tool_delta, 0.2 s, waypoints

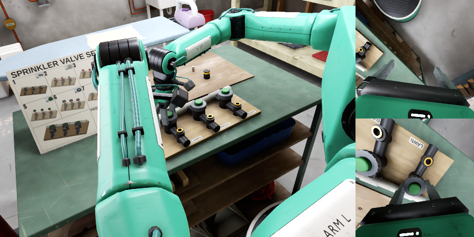R -77 548 736, -1 100 0, -35 -1 -94, 55. L -105 389 400, 0 100 0, -37 0 -93, 110. Base. Camera 629, -5 61 79, 100 8 0

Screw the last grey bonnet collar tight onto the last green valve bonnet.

R500500500500500542490 L500499499500500500500 B500500500
